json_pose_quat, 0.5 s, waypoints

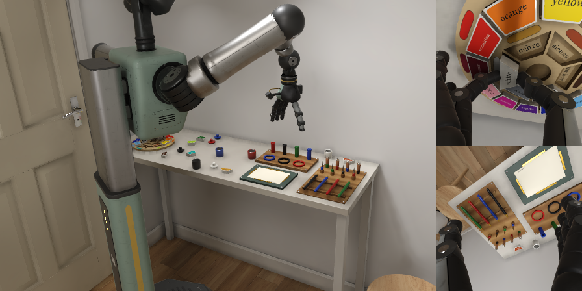R 522 -156 274, 0 0 -100, 0 100 0, 126, tips 0 -75 145, 23 74 147, 0 74 147, -23 74 147. L 273 650 32, 1 22 -98, -89 -45 -11, 18, tips 0 18 143, 23 -82 143, 0 -18 146, -23 -83 143. Base. Camera -399 -1347 797, 43 82 -38, 88 -48 -6
{"right": {"position": [0.522, -0.156, 0.274], "rotation": [0.001, 0.000, 1.000, 0.002], "gripper": 0.126, "thumb": [0.000, -0.075, 0.145], "index": [0.023, 0.074, 0.147], "middle": [0.000, 0.074, 0.147], "ring": [-0.023, 0.074, 0.147]}, "left": {"position": [0.273, 0.650, 0.032], "rotation": [0.098, -0.849, 0.517, 0.052], "gripper": 0.018, "thumb": [0.000, 0.018, 0.143], "index": [0.023, -0.082, 0.143], "middle": [0.000, -0.018, 0.146], "ring": [-0.023, -0.083, 0.143]}, "base": [0.000, 0.000, 0.000]}

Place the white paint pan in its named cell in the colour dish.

{"left": {"position": [0.272, 0.649, 0.027], "rotation": [0.151, -0.847, 0.509, 0.027], "gripper": 0.003, "thumb": [0.000, 0.015, 0.143], "middle": [0.000, -0.008, 0.143], "ring": [-0.023, -0.082, 0.143]}}
